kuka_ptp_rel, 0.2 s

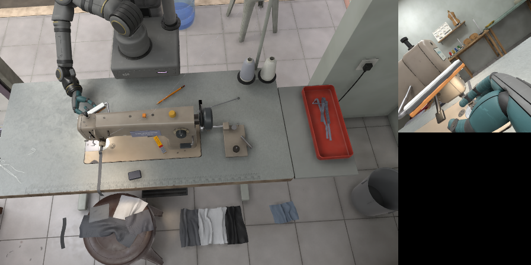R joints 123 79 52 117 28 43 -52, 352 -168 849, 42 90 -13, 90 -43 -7, 14, tips 12 21 104, 12 58 106, 6 37 62. Torso joints 517. Base. Camera 990 253 1942, -43 0 -91, 5 100 -2

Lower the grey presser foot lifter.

PTP_REL {A1 1.79, A2 0.82, A3 -0.06, A4 5.04, A5 0.71, A6 -3.99, A7 -2.27}
GRIP(14.3)
